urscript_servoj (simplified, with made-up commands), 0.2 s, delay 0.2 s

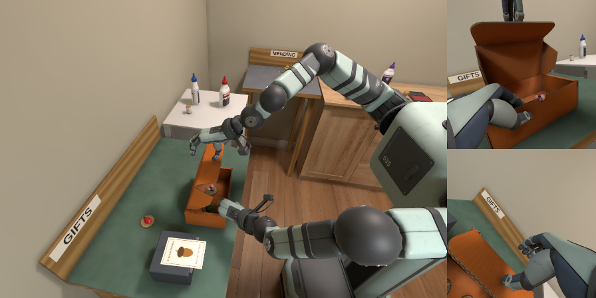R joints 121 10 59 78 56 15 -15, 665 -73 234, 25 -2 -97, 96 -10 26, 54, tips 13 7 104, 18 73 106, 4 73 105, -10 74 102. L joints 103 10 21 87 -33 23 -15, 587 -23 58, 9 -70 -70, -95 15 -28, 0, tips 13 -33 104, 16 -44 105, 4 -42 104, -11 -38 102. Torso joints 727. Base. Camera 592 435 714, 2 -75 -67, -100 -3 1
right: servoj([2.1100, 0.1667, 1.0258, 1.3543, 0.9857, 0.2598, -0.2701])
right: rq_move(85)
right: set_thumb([0.013, 0.007, 0.104])
right: set_index([0.018, 0.073, 0.106])
right: set_middle([0.004, 0.073, 0.105])
right: set_ring([-0.010, 0.074, 0.102])
left: servoj([1.7922, 0.1678, 0.3633, 1.5222, -0.5752, 0.3996, -0.2697])
left: rq_move(255)
left: set_thumb([0.013, -0.033, 0.104])
left: set_index([0.016, -0.044, 0.105])
left: set_middle([0.004, -0.042, 0.104])
left: set_ring([-0.011, -0.038, 0.102])
set_torso([0.727])
set_base([0.000, 0.000, 0.0000])

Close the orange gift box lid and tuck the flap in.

right: servoj([2.0782, 0.1653, 1.0316, 1.3782, 1.0217, 0.1862, -0.2452])
right: rq_move(76)
right: set_thumb([0.012, 0.004, 0.105])
right: set_index([0.018, 0.072, 0.105])
right: set_middle([0.003, 0.073, 0.105])
right: set_ring([-0.010, 0.073, 0.102])
left: servoj([1.7933, 0.1676, 0.3638, 1.5219, -0.5738, 0.3994, -0.2679])
left: set_thumb([0.009, -0.051, 0.096])
left: set_index([0.016, -0.031, 0.099])
left: set_middle([0.004, -0.039, 0.103])
left: set_ring([-0.010, -0.034, 0.099])
